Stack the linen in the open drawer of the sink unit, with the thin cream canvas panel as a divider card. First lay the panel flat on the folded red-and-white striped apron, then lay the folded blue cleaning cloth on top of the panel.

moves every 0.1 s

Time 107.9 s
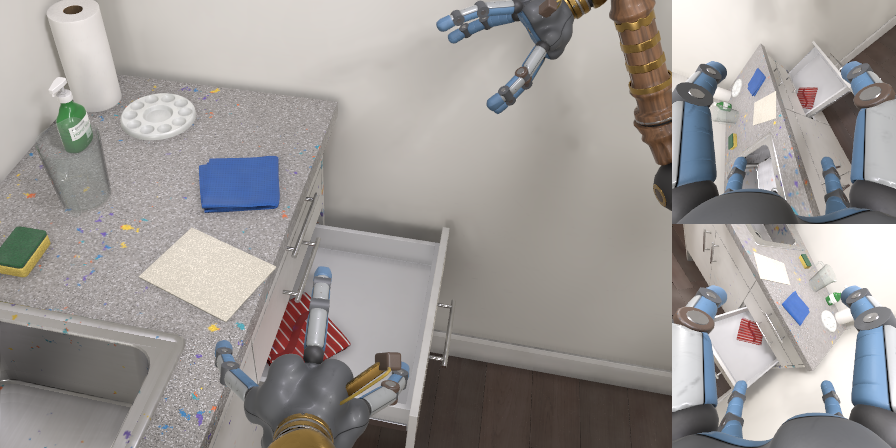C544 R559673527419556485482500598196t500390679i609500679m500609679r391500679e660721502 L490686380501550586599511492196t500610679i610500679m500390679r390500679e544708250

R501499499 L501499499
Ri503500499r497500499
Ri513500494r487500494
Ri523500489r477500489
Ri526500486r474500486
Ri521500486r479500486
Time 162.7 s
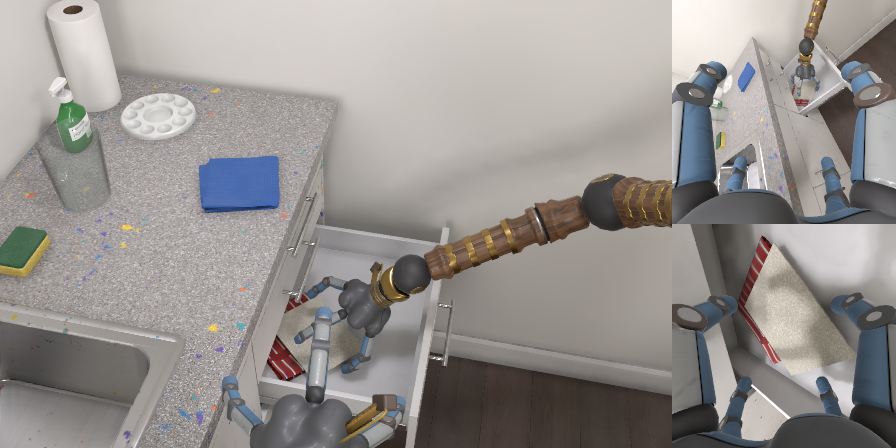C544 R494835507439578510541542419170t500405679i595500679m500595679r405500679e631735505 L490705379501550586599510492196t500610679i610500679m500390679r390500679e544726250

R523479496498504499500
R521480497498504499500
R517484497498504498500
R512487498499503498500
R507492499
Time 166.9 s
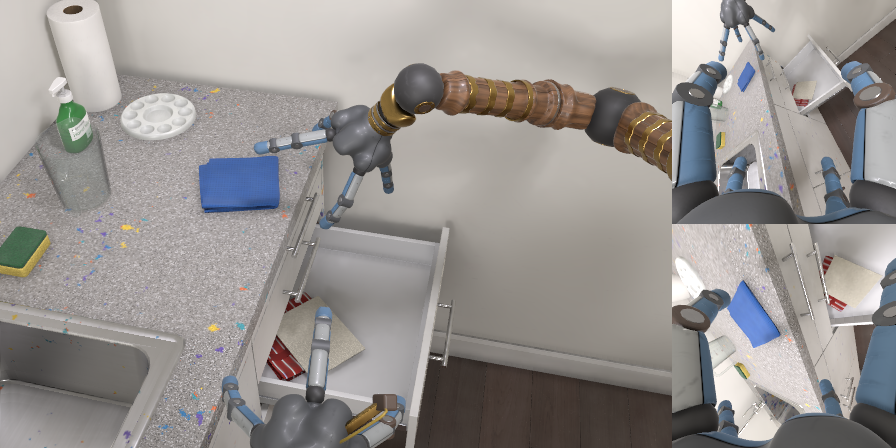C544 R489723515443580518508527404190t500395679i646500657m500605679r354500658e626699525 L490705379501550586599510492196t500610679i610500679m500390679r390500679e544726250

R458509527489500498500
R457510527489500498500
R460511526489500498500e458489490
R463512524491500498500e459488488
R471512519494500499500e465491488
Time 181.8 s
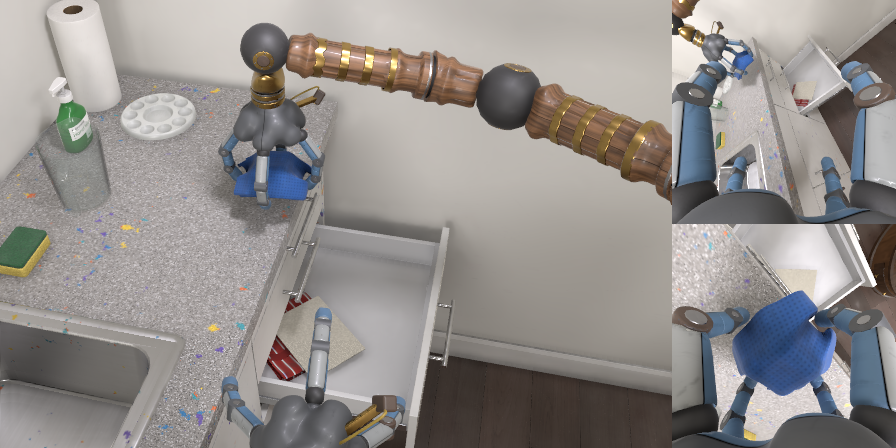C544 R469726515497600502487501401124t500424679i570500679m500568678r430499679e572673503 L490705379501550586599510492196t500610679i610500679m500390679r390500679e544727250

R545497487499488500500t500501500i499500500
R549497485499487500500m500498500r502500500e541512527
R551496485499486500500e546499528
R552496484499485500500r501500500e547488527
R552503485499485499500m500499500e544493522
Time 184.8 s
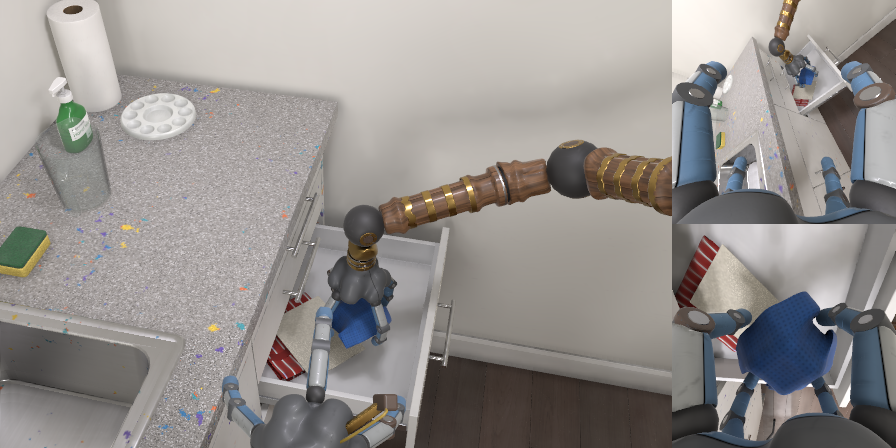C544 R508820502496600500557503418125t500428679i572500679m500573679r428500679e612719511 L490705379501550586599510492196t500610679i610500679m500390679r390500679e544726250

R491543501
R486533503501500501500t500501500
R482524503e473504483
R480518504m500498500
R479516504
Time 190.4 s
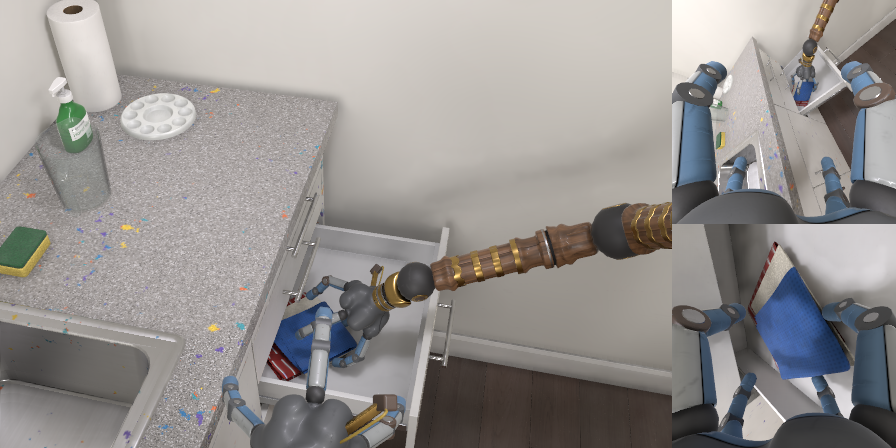C544 R490836510431571513536550421145t500418679i582500679m500582679r418500679e635745496 L490705379501550586599510492196t500610679i610500679m500390679r390500679e544726250

R493499504
R494498503
R498498502
R507497499
R516493496m501499500
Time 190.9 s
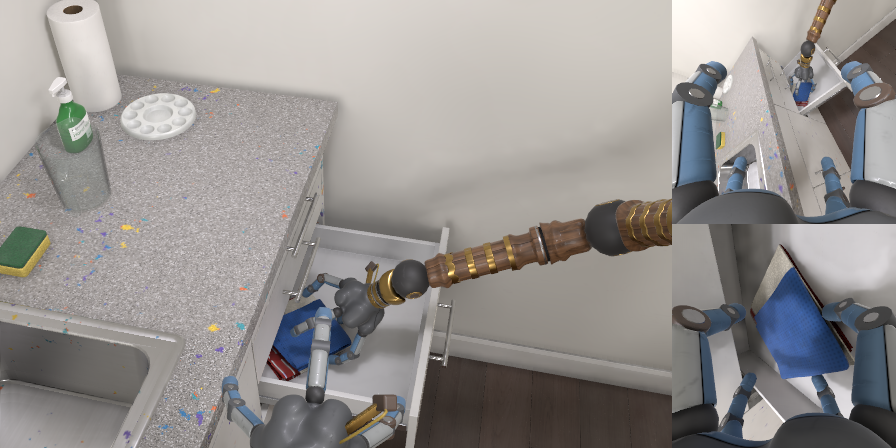C544 R488836512431571513536550421144t500418679i582500679m500582679r418500679e633744497 L490705379501550586599510492196t500610679i610500679m500390679r390500679e544726250

R522485494499501500500
R524477494499502500500
R523474494499503500500e529505495
R519476494499503500500m499500500e525505494
R514481496500502500500e517502497
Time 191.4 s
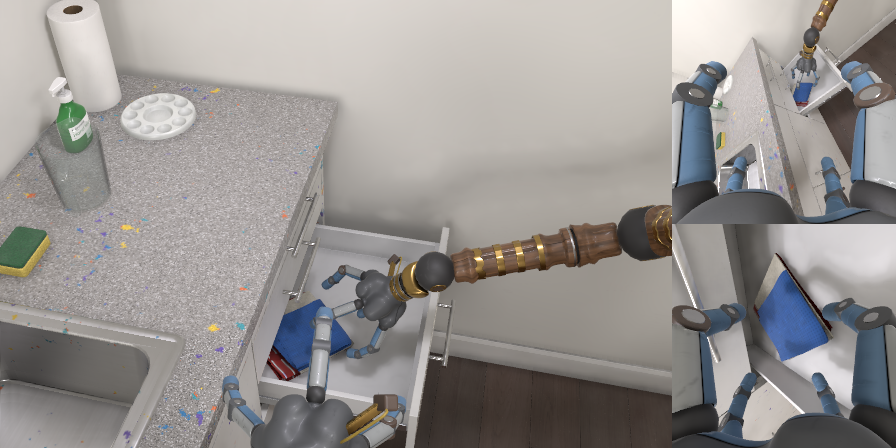C544 R500825509431571515533549419144t500418679i582500679m500582679r418500679e649746495 L490705379501550586599510492196t500610679i610500679m500390679r390500679e544726250

R510486497500502500500e511500499
R506492498e504500500
R502497499
hold
hold
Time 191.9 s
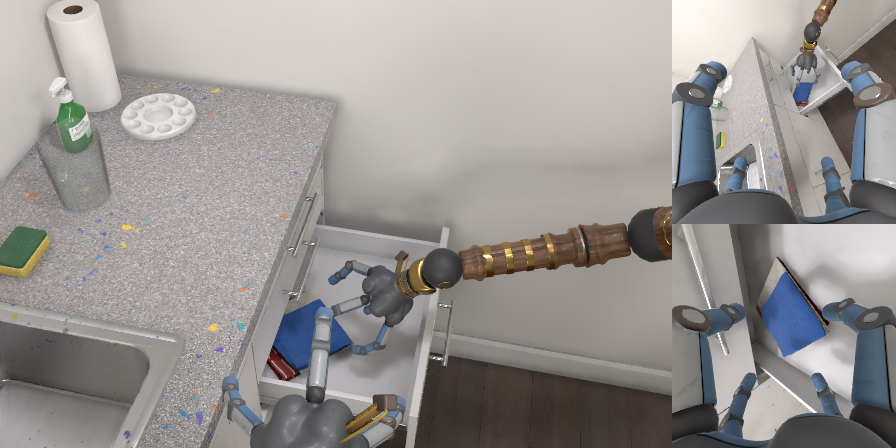C544 R503822508431571516531549419144t500418679i582500679m500582679r418500679e653747495 L490705379501550586599510492196t500610679i610500679m500390679r390500679e544726250

R504490499500501500500t500497500i503500500m500503500r497500500
R508480498500502499500t500492500i508500500m500509500r491500500
R512470498501503499500t500487500i513500500m500514500r486500500
R514463498501504498500t500483500i516500500m500516500r483500500
R515457497501505498500t500482500i517500500m500517500r483500500e511497501
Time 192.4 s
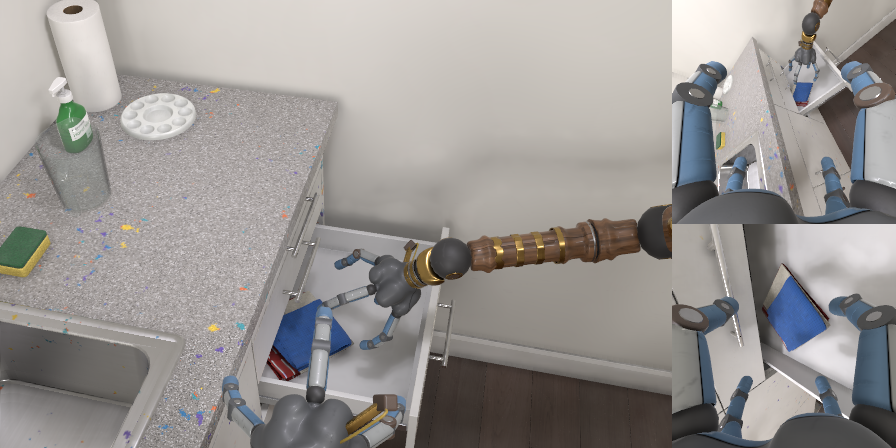C544 R507810508433572520529549418172t500404679i595500679m500595679r404500679e658745496 L490705379501550586599510492196t500610679i610500679m500390679r390500679e544726250

R516453497502506498500t500489501i515500500m500514500r486500500e510497501
R518452497502506497500t500493500e508495504
R517454497502505497500t500495499e505493507
R515458498501505498500t500498499e502493507
R513463498501504498500e500494507
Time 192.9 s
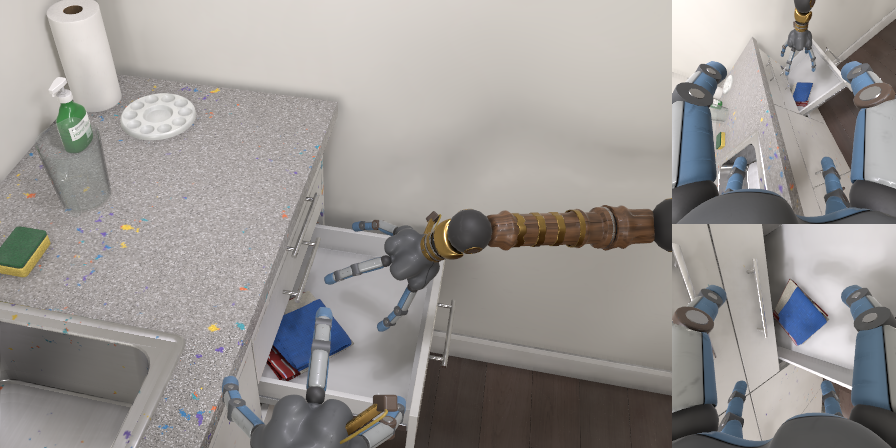C544 R516786507439573529522551417196t500390679i610500679m500610679r390500679e663743498 L490705379501550586599510492196t500610679i610500679m500390679r390500679e544726250

R510473498501503498500
R506481499501502499500
R503490499
hold
hold
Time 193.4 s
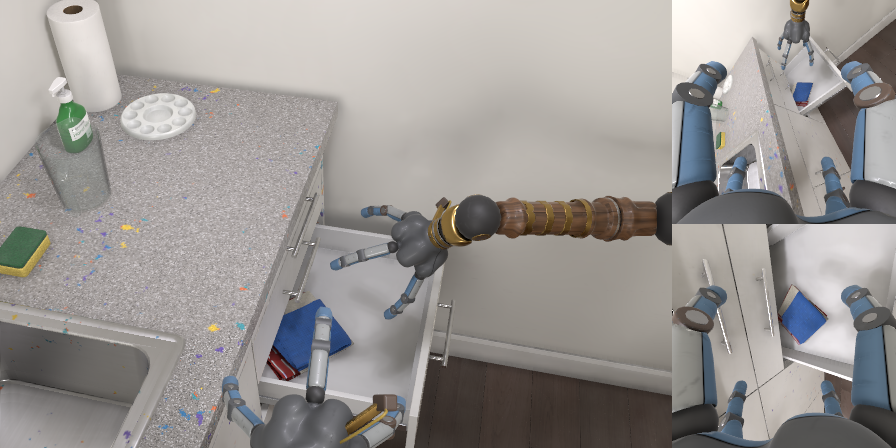C544 R519777507441574532520551417196t500390679i610500679m500610679r390500679e663741500 L490705379501550586599510492196t500610679i610500679m500390679r390500679e544726250

hold
hold
hold
hold
hold
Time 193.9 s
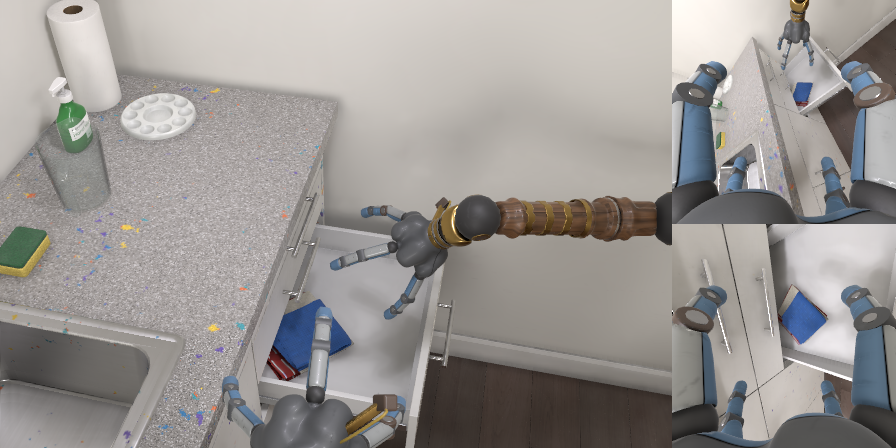C544 R519777507441574532520551417196t500390679i610500679m500610679r390500679e663741500 L490705379501550586599510492196t500610679i610500679m500390679r390500679e544726250

hold
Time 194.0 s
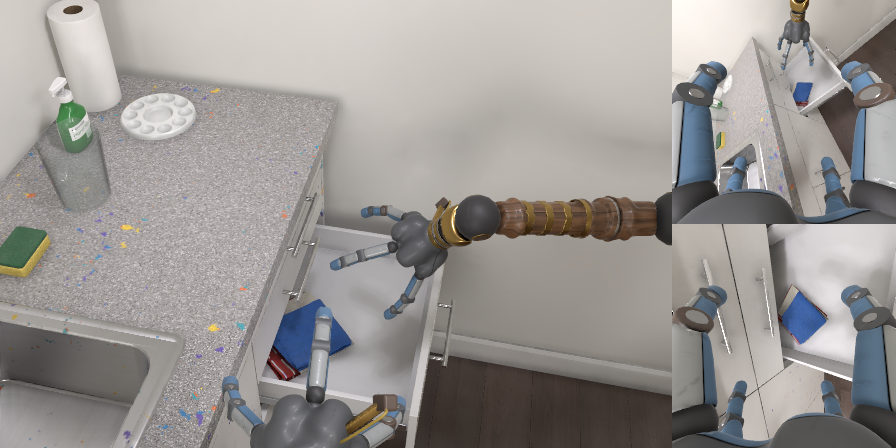C544 R519777507441574532520551417196t500390679i610500679m500610679r390500679e663741500 L490705379501550586599510492196t500610679i610500679m500390679r390500679e544726250

R501499499
done
